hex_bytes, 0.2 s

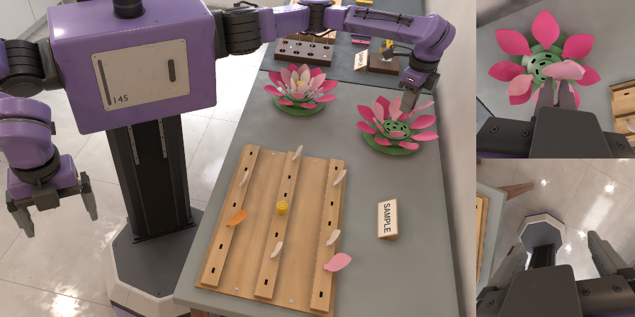R -298 606 463, 0 100 0, -94 0 -35, 94. L 455 712 921, 0 100 -1, -69 -1 -73, 11. Base. Camera 840, 1 70 71, 100 -1 0

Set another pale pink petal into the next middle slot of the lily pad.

8008008008008008000008027A099E800800800ECE800800800
